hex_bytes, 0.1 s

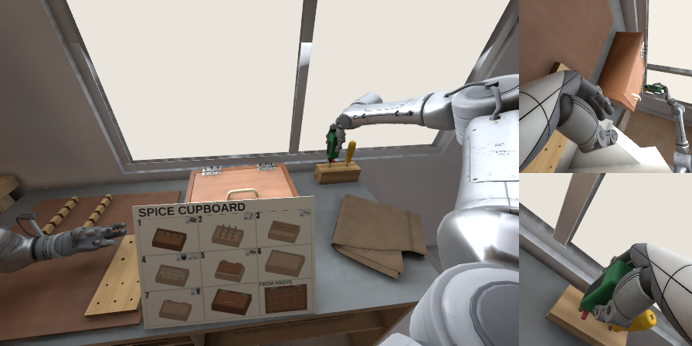R 322 418 783, 0 100 -1, -17 1 99, 36, tips 15 27 134, 26 79 135, 7 79 135, -11 44 67. L -403 457 373, 94 -32 -5, -28 -70 -66, 24, tips 15 -30 134, 26 -70 135, 6 -70 136, -11 -44 71. Base. Head -26 35. Camera 592, 0 58 82, 100 0 0

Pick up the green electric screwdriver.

8097F872B800800800CBB8008008007F87F97F48008008008008067EA800800800800800800C45800800800800800800800800800800800800800800800800800
